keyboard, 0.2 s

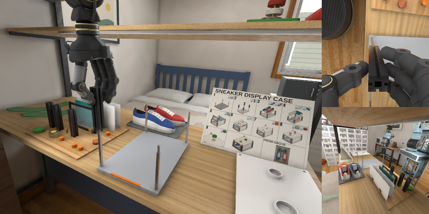R -196 140 496, 3 100 7, 42 -7 90, 22, tips 0 -23 176, 30 17 177, 0 23 179, -30 17 178. Base. Camera 421, 2 31 95, 100 -6 0

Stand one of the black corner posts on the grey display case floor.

> f12 x15 thumb 0 1 0 middle 0 -1 0
